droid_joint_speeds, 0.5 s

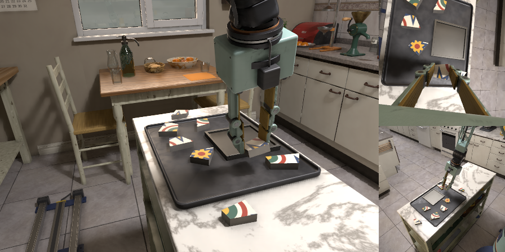R joints 12 41 121 61 19 20, 727 -53 91, 19 26 -95, 98 -3 19, 50. Torso joints 220. Camera 435 -531 365, 27 88 -40, 95 -31 -4

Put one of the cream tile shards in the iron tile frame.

[-0.17, 0.00, -0.12, -0.97, -0.03, -0.21, 0.75, 0.000]
